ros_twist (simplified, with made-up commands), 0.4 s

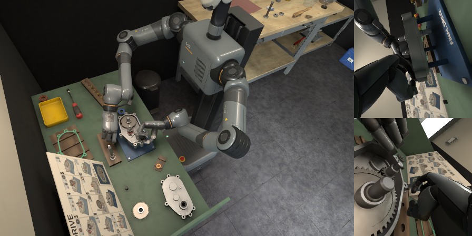R 611 64 893, 33 14 -93, 33 91 26, 9, tips 17 29 108, 26 64 109, 6 44 75, -13 40 67. L 502 163 925, 81 48 -35, -57 79 -23, 0, tips 17 -35 108, 25 -53 109, 6 -44 69, -13 -42 60. Base. Camera 678 600 1807, -37 -44 -82, -85 52 10

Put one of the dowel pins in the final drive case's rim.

right_twist: {linear: {x: 0.000, y: 0.000, z: 0.000}, angular: {x: 0.00, y: 0.00, z: 0.00}}
right_gripper: {position: 0.009}
right_thumb: {thumb_x: 0.000, thumb_y: 0.000, thumb_z: 0.000}
right_index: {index_x: 0.000, index_y: 0.000, index_z: 0.000}
right_middle: {middle_x: 0.000, middle_y: 0.000, middle_z: 0.000}
right_ring: {ring_x: 0.000, ring_y: 0.000, ring_z: 0.000}
left_twist: {linear: {x: 0.002, y: -0.005, z: -0.003}, angular: {x: -0.05, y: -0.01, z: 0.01}}
left_gripper: {position: 0.000}
left_thumb: {thumb_x: 0.000, thumb_y: 0.000, thumb_z: 0.000}
left_index: {index_x: 0.000, index_y: 0.000, index_z: 0.000}
left_middle: {middle_x: 0.000, middle_y: 0.000, middle_z: 0.000}
left_ring: {ring_x: 0.000, ring_y: 0.000, ring_z: 0.000}
cmd_vel: {linear: {x: 0.000, y: 0.000}, angular: {z: 0.000}}
